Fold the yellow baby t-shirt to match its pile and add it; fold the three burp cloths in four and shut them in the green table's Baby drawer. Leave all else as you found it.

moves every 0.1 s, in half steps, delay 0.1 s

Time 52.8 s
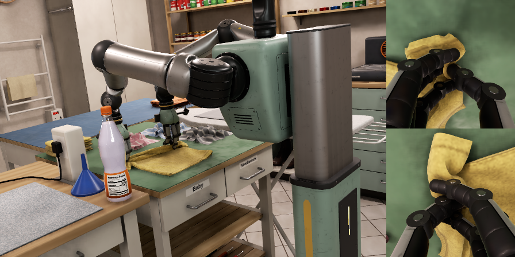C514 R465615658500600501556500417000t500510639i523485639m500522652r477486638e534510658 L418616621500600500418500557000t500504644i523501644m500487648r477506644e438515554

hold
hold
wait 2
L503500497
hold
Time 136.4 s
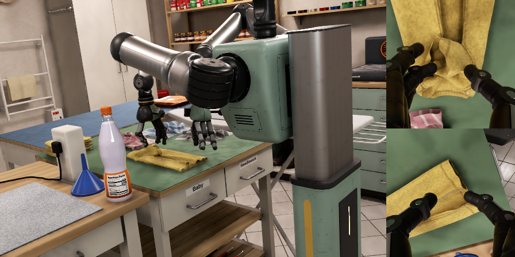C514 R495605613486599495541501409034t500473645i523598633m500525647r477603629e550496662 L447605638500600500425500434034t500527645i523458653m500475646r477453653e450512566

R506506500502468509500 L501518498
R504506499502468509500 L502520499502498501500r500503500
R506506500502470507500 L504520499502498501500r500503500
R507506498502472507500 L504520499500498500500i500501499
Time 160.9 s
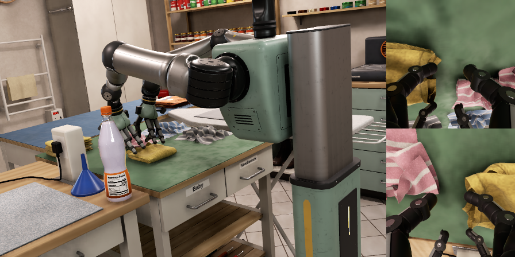C514 R434608672472596498570519431035t500473645i523601631m500525647r477603629e527517655 L415608652499596528425481563033t500526645i523399631m500475646r477400632e444516562

R505482497 L503484497
R505482497 L504484495
R506484495 L506484493
R506484495 L506482495
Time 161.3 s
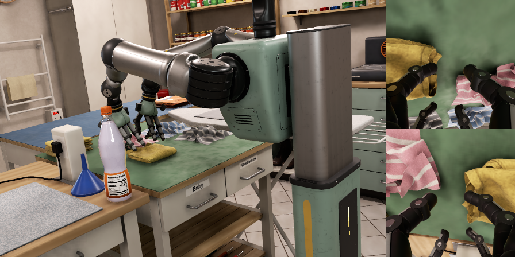C514 R435605672472596498570519431035t500473645i523601631m500525647r477603629e528515655 L416605651499596528425481563033t500526645i523399631m500475646r477400632e444515561

R506482495 L506480495
R508480494 L506480493
R509482492 L507482492
R507484492 L507484492
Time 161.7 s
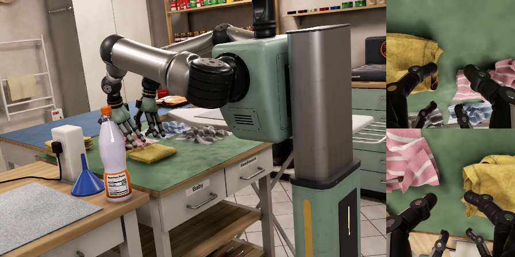C514 R436601671472596498570519431035t500473645i523601631m500525647r477603629e529513656 L417601651499596528425481563033t500526645i523399631m500475646r477400632e444512560

R506486495 L506486493
R506490495 L506490495
R505494497
hold
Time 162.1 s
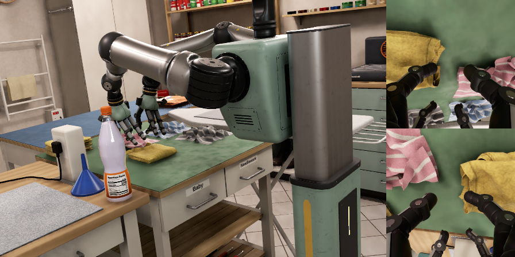C514 R437599670472596498570519432035t500473645i523601631m500525647r477603629e530511656 L418599650499596528425481563033t500526645i523399631m500475646r477400632e443510559

hold
hold
R501510496 L503508497
R502522492502500499500 L505520497499500502500
R502534492504500499500 L507534498499498504500
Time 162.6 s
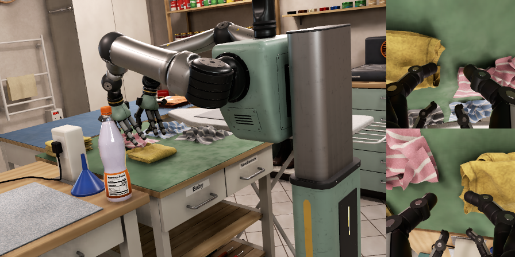C514 R437601670472596498570519431035t500473645i523601631m500525647r477603629e530512656 L418600650499596528425481563033t500526645i523399631m500475646r477400632e443511559

R502542492504500499500 L509542498496498505500
R502542492505500497500 L509542498
R502536492 L507536498499500504500
R502528492502500499500 L505526497499500504500
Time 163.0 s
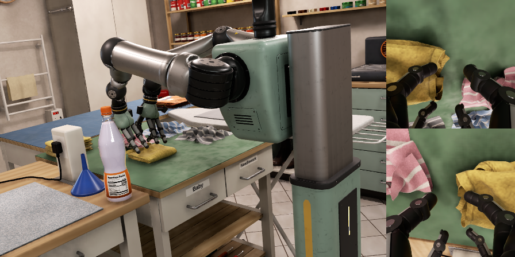C514 R437610669474596501571520432035t500473645i523601631m500525647r477603629e528517656 L419609650496597526425480563033t500526645i523399631m500475646r477400632e443516561

R502520494 L505520497
R503510497502500501500
L503502497
hold
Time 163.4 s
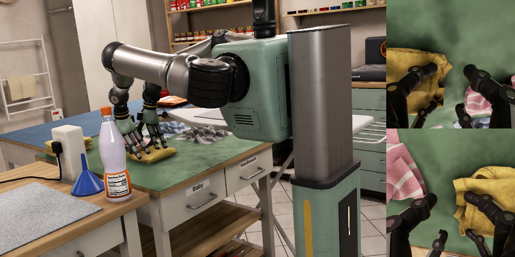C514 R437614668474597502571520432034t500473645i523601631m500525647r477603629e527518656 L419613650495597525425480563033t500526645i523399631m500475646r477400632e444517562

Ri500503497 L502498499
hold
L501500498
R502502499 L501504496
R501506498 L503506497
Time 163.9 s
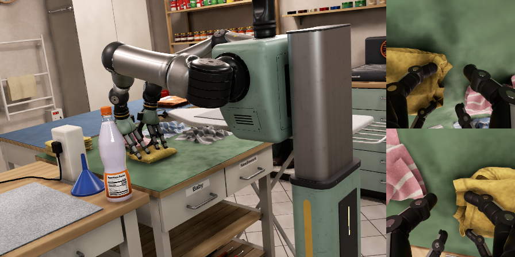C514 R437614668474597502571520432034t500473645i523601631m500525647r477603629e527518656 L419613650495597525425480563033t500526645i523399631m500475646r477400632e444518562

R501508496 L502506499
R502506499 L502506499r500495496
R502506499i500503497 L502506499r500495495
R502506499i500504496
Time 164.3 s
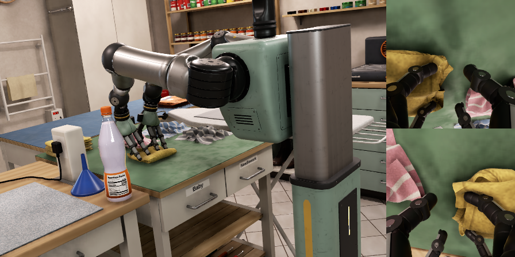C514 R437615668474597502571520433034t500473645i523601630m500525646r477603629e527519656 L420615650495597525425480563033t500526645i523399631m500475646r477400631e444518562

R502506499 L501504498i500497497m500499501
Ri500504496
R501504498 L501504498i500496496
Ri500503496 L502504499i500496495r500501500
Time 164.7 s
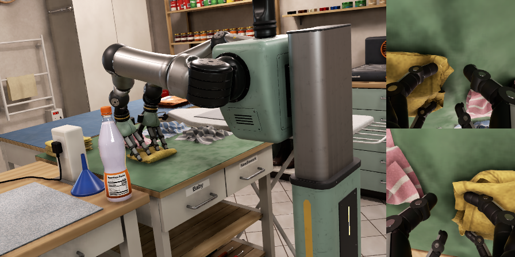C514 R437616668474597502571520432034t500473645i523603629m500525646r477603629e527520656 L420615650495597525425480563033t500526645i523399631m500476646r477396627e444519562

R502506499i500502497r500499500 Li500495495m500498501r500501501
Ri500502497 L501506498i500495495r500501501
R502506499i500503496 Li500495494r500501501
Rm500501501
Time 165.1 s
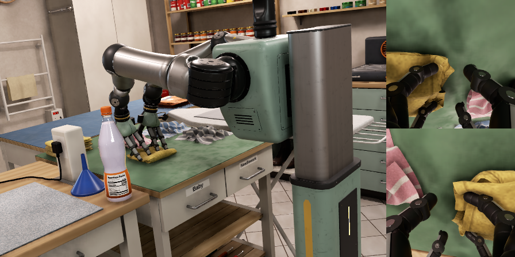C514 R437616668475597502571520432034t500473645i523603629m500525646r477602629e527520655 L420615650495597525425480563032t500526645i523397629m500477646r477396628e444519562

Ri500503495 Li500496495m500496502
Ri500503495 Li500496495r500501501
Ri500504494r500498502 Li500496494
Ri500505493 Li500496494
R502496499i500506492m500502501 L501494498501500502500t500503500i500495493m500493502r500501502
R502474499i500506491 L501472498t500504500i500495492m500490502
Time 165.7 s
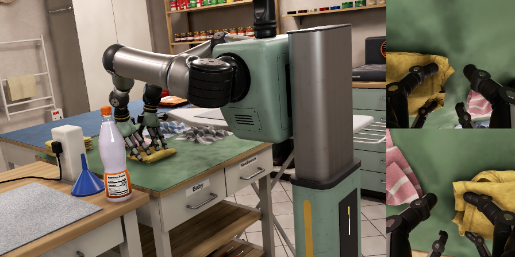C514 R437616668475597501571520432034t500473645i523604628m500524647r477602629e526520655 L420615650496597525425480563032t500526645i523397628m500476646r477397628e444519563

R504450499503500503500i500506491r500499501 L501452496i500497497m500490501
R511428499504502501500i500502497r500501500 L505436491504500501500i500499499m500495500
R521426498502506501500i500499501m500499499 L512438487504500499500i500500501m500502499
R534436499501510498500i500498502 L520458481504500495500i500501500m500504499r500499499
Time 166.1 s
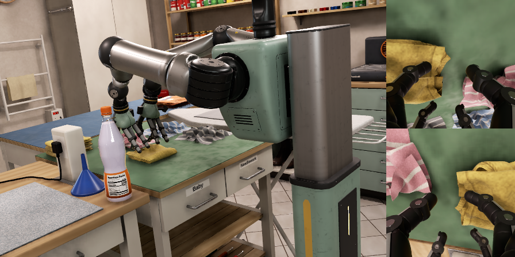C514 R438605668474597503570521432035t500473645i523606626m500526647r477603629e529514656 L420605649495596527425478562045t500530645i523396628m500467648r477398630e443513559

R550452506500516494500 L534476476504500493500i500501501m500504499
R568458509500518494500i500500499 L546484472504502493500
R585462510500516494500i500501499 L554486466504502495500
R594464506498516493500 L561488463502500494500
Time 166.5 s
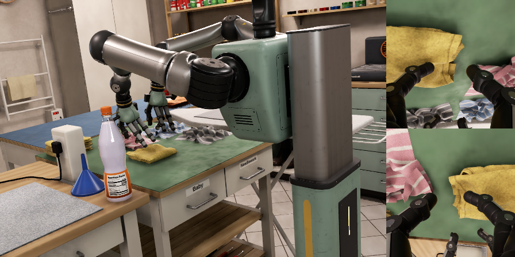C514 R450595670478597507562519424034t500473645i523601630m500525646r477603629e538506660 L428600644499596530425480562041t500530645i523396628m500471647r477397629e439508551

R593466502497518495500i500502499e564470523 L560490465502500492500
R588466496499518496500i500502498 L552494471504500493500e489494474
R581468488500514494500i500501499 L542498477504500495500
R574468482497512495500 L537500480502502494500
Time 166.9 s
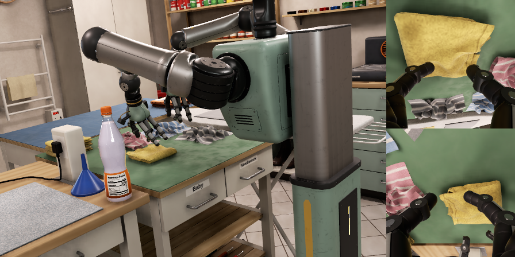C514 R470587671482598508553517417034t500473645i523602629m500525646r477603629e554499666 L440598637503595532424481562041t500530645i523397629m500471647r477397629e435506543

R571468479499512496500 L534502485502502494500
R571468477499512496500 L531504486
R574466474499514498500 L531508486501500496500
R575468470499514498500e556468493 L531510486501500496500
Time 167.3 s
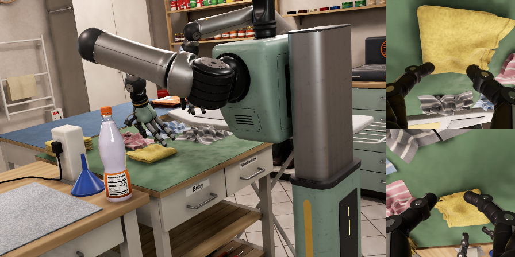C514 R486580666485598509545515412034t500473645i523603629m500525646r477603629e567495669 L447599634506594533423483562041t500530645i523397629m500471647r477397629e434506540

R575470465499512498500e554462486 L530510490501500496500
R574470461499512496500e553474490 L526512491501502496500
R572472459499512496500e549474487 L523516492501502496500
R566476461499510498500e546474484 L518518495501500496500
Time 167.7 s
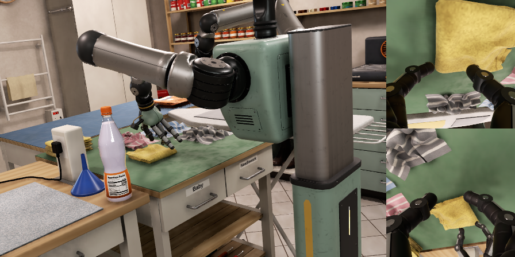C514 R503574659487599510536514408034t500473645i523603629m500525646r477603629e581489668 L453602632509594534423485563041t500530645i523397629m500471647r477397629e432508539

R554480464499508498500e536484490 L515514498
R540486470499506498500e523494494 L511512499501500498500
R525490480499504498500 L507508498
R511494491 L502504499
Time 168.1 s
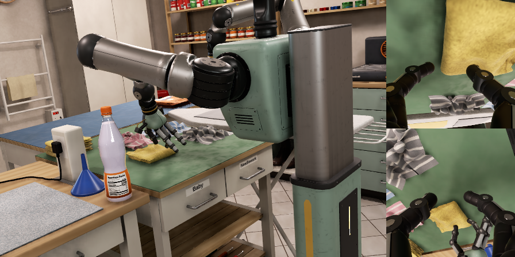C514 R514570652489599511531514406034t500473645i523603629m500525646r477603629e592485665 L457606632511593534423486562041t500530645i523397629m500471647r477397629e432511540

L501500498
hold
hold
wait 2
R499498496
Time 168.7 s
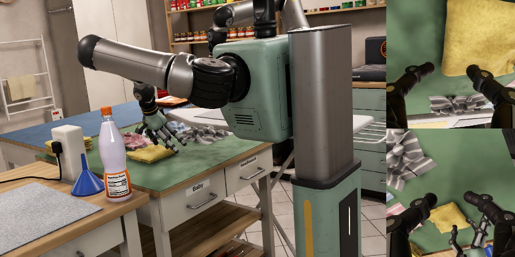C514 R514570652490599510531513406034t500473645i523603629m500525646r477603629e592485665 L457606633511593534423486562041t500530645i523397629m500471647r477397629e432511540

hold
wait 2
R501498498
R501492498e496492501 L501500498e499500502
R501482498e496484501 Le499496504
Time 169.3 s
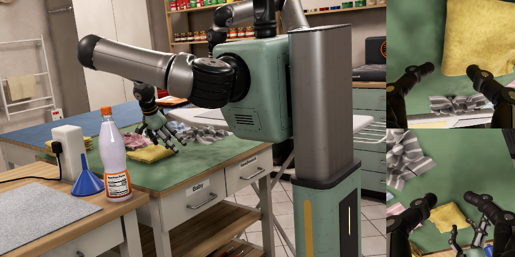C514 R514569652490599510531513406034t500473645i523603629m500525646r477603629e592484665 L456606633511593534423486562041t500530645i523397629m500471647r477397629e432511540

R501474496e496476501 Le498492506
R501470496e496470501 Le498490508
R501466498e496466501 Le498488508
R501462498e496464501 Le497486510
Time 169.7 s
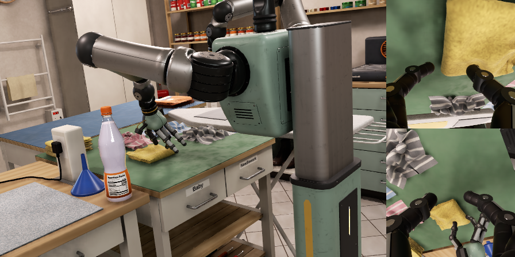C514 R514565652490599510531513406034t500473645i523603629m500525646r477603629e592479665 L456606633511593534423486562041t500530645i523397629m500471647r477397629e431509541

R501462498e496464501 Le497486510
R501464496e496466501 Le498486508
R501466496e496468501 L502498499e498488508
R501472498e496474501 L503498497e498490506
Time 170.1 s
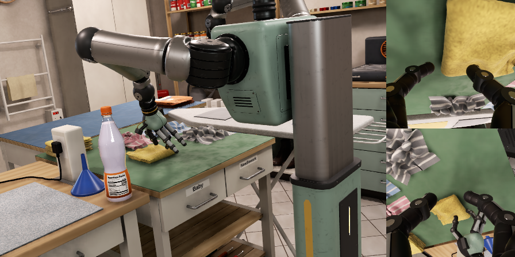C514 R514557652490599510531513406034t500473645i523603629m500525646r477603629e592471665 L456606633511593534423486562041t500530645i523397629m500471647r477397629e431505543

R501480498e496482501 Le499492504
R501488496e496490501 L499496498
hold
L501498498
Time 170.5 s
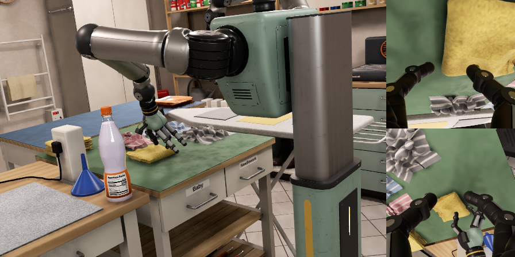C514 R514552652490599510531513406034t500473645i523603629m500525646r477603629e592467665 L456606632511593534423486562041t500530645i523397629m500471647r477397629e431503544

hold
hold
L501500498505500497500
L501504498509500492500
L501508496509502490500
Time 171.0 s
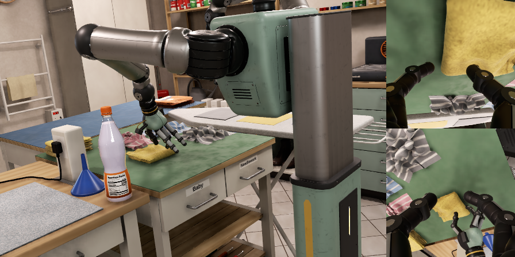C514 R514552652490599510531513406034t500473645i523603629m500525646r477603629e592467665 L456606633512593536423486562041t500530645i523397629m500471647r477397629e430504543

L501510496512502489500
R501498498 L501512496512500487500
L501510496513500485500
L501508498512502487500
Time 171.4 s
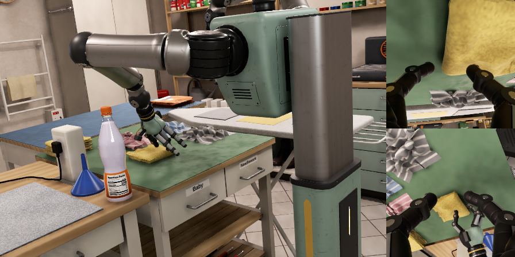C514 R514552652490599510531513406034t500473645i523603629m500525646r477603629e592467665 L457609633520588543422488562041t500530645i523397629m500471647r477397629e427509537

L499508498512500489500
L501508496509500492500
L501504496506500495500
L501500498503500497500
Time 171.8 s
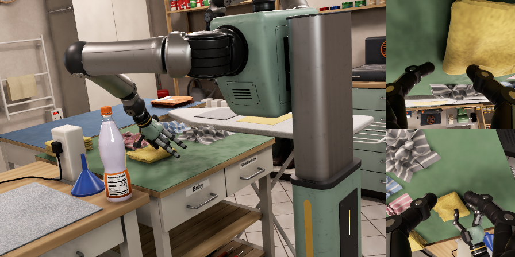C514 R514552652490599510531513406034t500473645i523603629m500525646r477603629e592467665 L457611633527583549422489561041t500530645i523397629m500471647r477397629e425515531

hold
hold
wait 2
L501506498
L501512498
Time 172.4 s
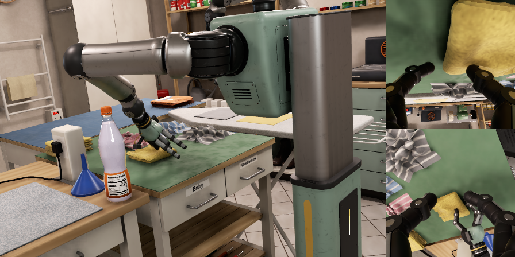C514 R514552652490599510531513406034t500473645i523603629m500525646r477603629e592467665 L457611632528582550421490561041t500530645i523397629m500471647r477397629e425516530

L499516498
L499516498498500499500
L499516498
L499514498499500502500
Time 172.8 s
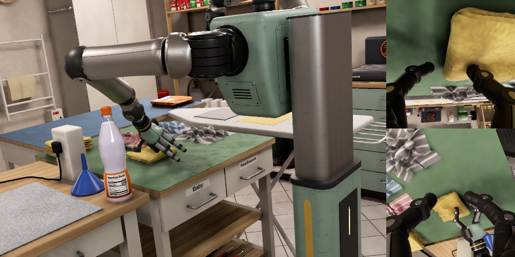C514 R514552652490599510531513406034t500473645i523603629m500525646r477603629e592467665 L456614632528582550422490561041t500530645i523397629m500471647r477397629e425518531

hold
L501500496500500500500
hold
L501500498
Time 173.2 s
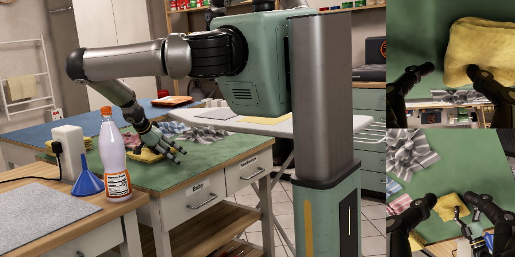C514 R514552652490599510531513406034t500473645i523603629m500525646r477603629e592467665 L456616632528582549422490561041t500530645i523397629m500471647r477397629e425519532

hold
L502502499
L502504499
L501504498
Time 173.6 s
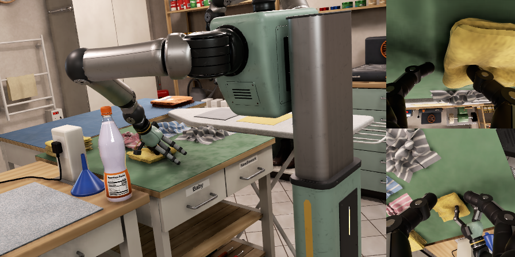C514 R514552652490599510531513406034t500473645i523603629m500525646r477603629e592467665 L456617632528582549422490561041t500530645i523397629m500471647r477397629e425519532

L501504498i500499499
Li500499499
Li500499499
L501504496i500499499
Lt500501500
hold
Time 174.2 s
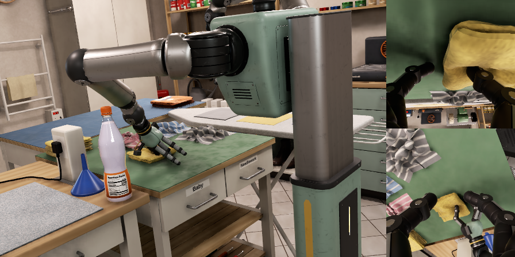C514 R514552652490599510531513406034t500473645i523603629m500525646r477603629e592467665 L456617632528582549422490561041t500530645i523396628m500471647r477397629e425519532

Li500499499
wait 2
Lt500496502i500497497m500503501
Lt500488497m500508498
Lt500488497
Lt500487496i500498497m500508498
Lt500489498i500498497m500508498
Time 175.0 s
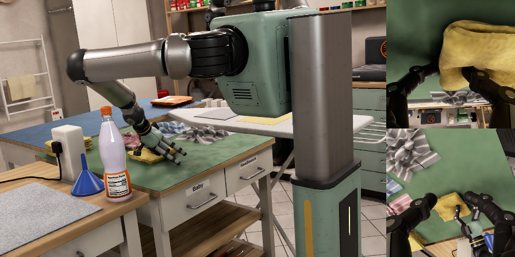C514 R514552652490599510531513406034t500473645i523603629m500525646r477603629e591467665 L456618632528582549422490561027t500522643i523394625m500478645r477397629e425520532

L503502497t500491498m500508498
Lt500491498m500508497
Lt500491498i500497497m500507497
Lt500491498m500507497
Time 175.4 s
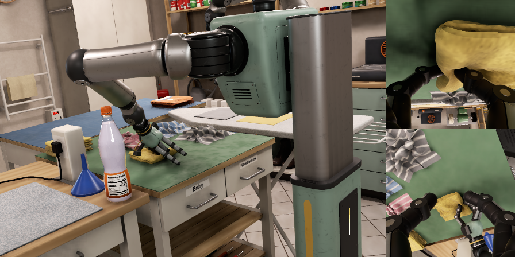C514 R514552652490599510531513406034t500473645i523603629m500525646r477603629e592467665 L456618632528582549422490561009t500513642i523394626m500486643r477397629e425520532

Lt500491498m500507497
Lt500491497i500498497m500507497
Lt500491497
Lt500490496i500500499
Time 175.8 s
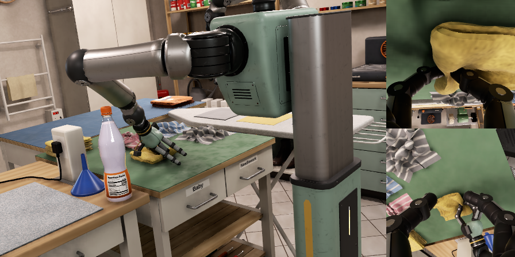C514 R514552652490599510531513406034t500473645i523603629m500525646r477603629e592467665 L456618632528582549422490561003t500508641i523392624m500488642r477397629e425520532

Li500497497
Lt500490496i500497497
Lm500507497
Lt500490495i500499499
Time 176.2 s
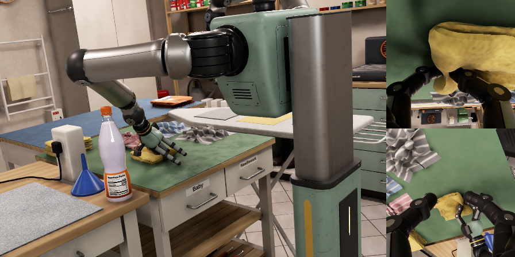C514 R514552652490599510531513406034t500473645i523603629m500525646r477603629e592467665 L456618632528582549422490561002t500505641i523391622m500485643r477397629e425520532

Lt500490495i500502502
Lt500490495i500503503m500507497
Lt500490495i500503503
Lt500490495i500506505
Lt500490495i500507506m500507497
Li500506506
Li500503503
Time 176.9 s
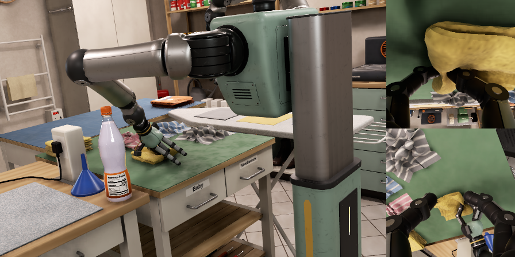C514 R514552652490599510531513406034t500473645i523603629m500525646r477603629e592467665 L456618632529582549422491561002t500503641i523395627m500483643r477397629e425520532

Lm500507497
Li500504504
hold
hold
L500492500i500503503m500507497
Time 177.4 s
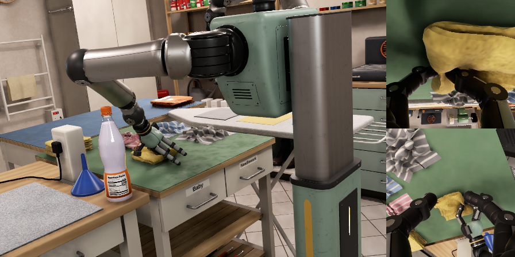C514 R514552652490599510531513406034t500473645i523603629m500525646r477603629e592467665 L456618632529582549422491561002t500502640i523395627m500482643r477397629e425520532

L500482500i500500499
L498470501i500498497
L495462503i500497497
L494460505501500502500i500497497
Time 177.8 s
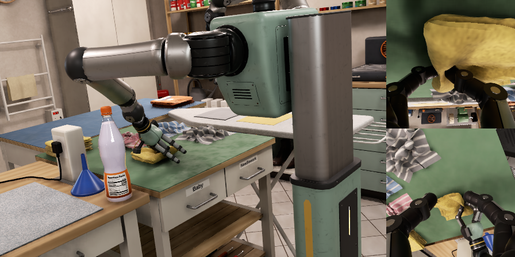C514 R514552652490599510531513406034t500473645i523603629m500525646r477603629e592467665 L455613633528582549422490561002t500501640i523398629m500481642r477397629e425517531

L494462505
L494462507
L491462508501502498500
L490464507499502498500
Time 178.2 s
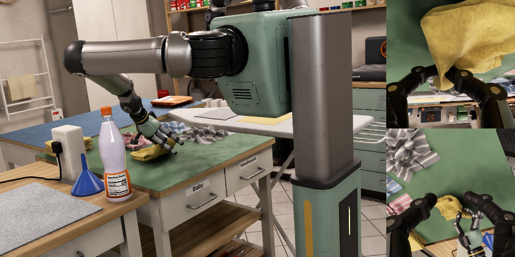C514 R514552652490599510531513406034t500473645i523603629m500525646r477603629e592467665 L454606634527582550422489561002t500501640i523397629m500481642r477397629e425513530

L487464509
L486466511499502498500
L486466513499502498500
L485466515498502499500e508478517
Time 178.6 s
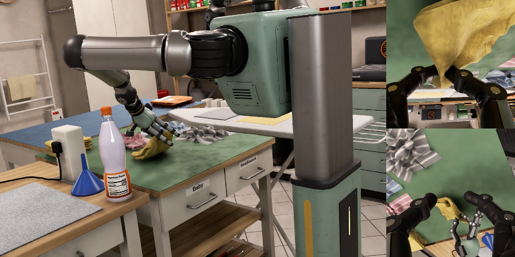C514 R514552652490599510531513406034t500473645i523603629m500525646r477603629e592467665 L451598637530582548423492563002t500501640i523397629m500481642r477397629e425509531

L483466514498502499500e509480519
L483468514499502498500e508486517
L483468514499502498500e508488517
L482468511499502498500e510484517
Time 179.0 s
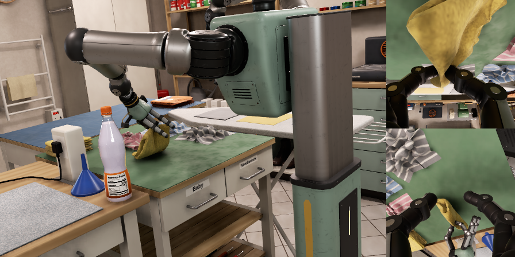C514 R514552652490599510531513406034t500473645i523603629m500525646r477603629e592467665 L448592640532583547423493564002t500501640i523397629m500481642r477397629e427505534

L484466512e510484517
L483466514498500499500
L483468514498502499500
L483470514498502499500
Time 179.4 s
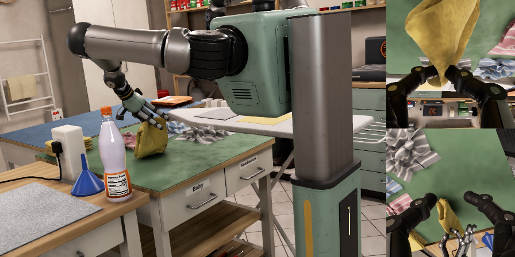C514 R514552652490599510531513406034t500473645i523603629m500525646r477603629e592467665 L443584643533583545424495565002t500501640i523397629m500481642r477397629e429501537

L482470513499502498500
L482468513
L482468513
L482470513498500499500
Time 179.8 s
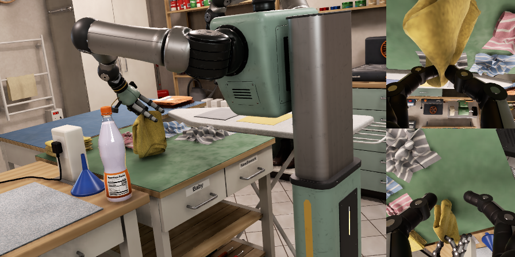C514 R514552652490599510531513406034t500473645i523603629m500525646r477603629e592467665 L439578646535583544425497566002t500501640i523397629m500481642r477397629e430499540

L482470513498502499500
L483472514498502499500
L484476512
L488480507
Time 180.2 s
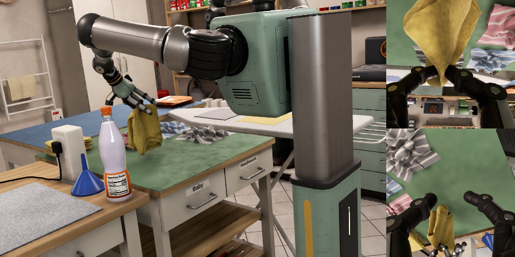C514 R514552652490599510531513406034t500473645i523603629m500525646r477603629e592467665 L435572650536583543425498566002t500501640i523397629m500481642r477397629e433496545

L493486504501500498500
L496492501
hold
hold
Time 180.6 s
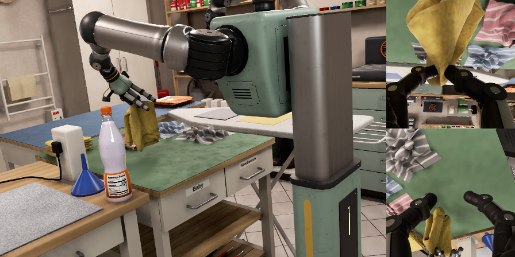C514 R514552652490599510531513406034t500473645i523603629m500525646r477603629e592467665 L433569652537583543425499566002t500501640i523397629m500481642r477397629e435495547

hold
hold
hold
hold
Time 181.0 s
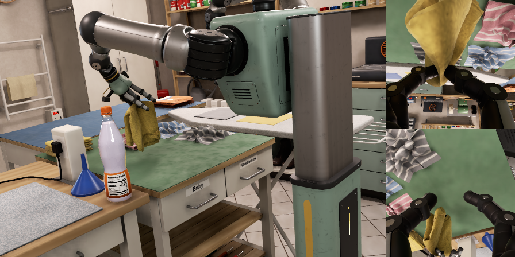C514 R514552652490599510531513406034t500473645i523603629m500525646r477603629e592467665 L433569652537583543425499566002t500501640i523397629m500481642r477397629e435495547

hold
hold
hold
hold
